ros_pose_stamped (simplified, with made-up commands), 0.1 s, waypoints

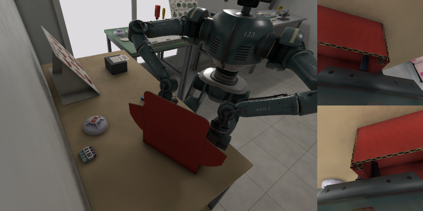R 511 -125 22, 42 0 -91, 1 100 1, 9. L 511 120 23, 41 -1 -91, 0 100 -1, 9. Base. Camera 964 147 620, -65 -38 -66, -56 83 8
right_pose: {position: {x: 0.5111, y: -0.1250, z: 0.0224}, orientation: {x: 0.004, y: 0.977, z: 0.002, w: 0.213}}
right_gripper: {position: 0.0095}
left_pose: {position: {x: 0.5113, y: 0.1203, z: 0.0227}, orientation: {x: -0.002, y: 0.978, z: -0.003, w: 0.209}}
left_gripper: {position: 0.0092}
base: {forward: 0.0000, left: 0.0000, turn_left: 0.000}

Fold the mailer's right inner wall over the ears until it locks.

right_pose: {position: {x: 0.5111, y: -0.1280, z: -0.0005}, orientation: {x: 0.005, y: 0.977, z: 0.002, w: 0.214}}
right_gripper: {position: 0.0078}
left_pose: {position: {x: 0.5123, y: 0.1223, z: 0.0149}, orientation: {x: -0.001, y: 0.977, z: -0.005, w: 0.212}}
left_gripper: {position: 0.0070}
base: {forward: 0.0000, left: 0.0002, turn_left: 0.000}
